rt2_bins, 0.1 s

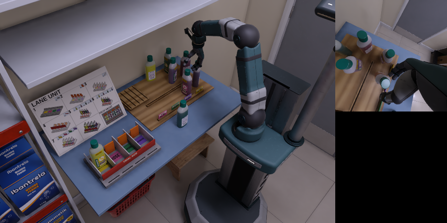R -48 -482 1072, 56 -22 -80, -74 29 -60, 50, tips 15 15 124, 21 79 125, 4 79 125. Base. Camera 897 355 2022, -47 -50 -72, -74 68 1

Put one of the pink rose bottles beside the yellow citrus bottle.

0 128 128 124 128 128 128 127 128 130 128 128 126 128 128 126 128 128 128 128
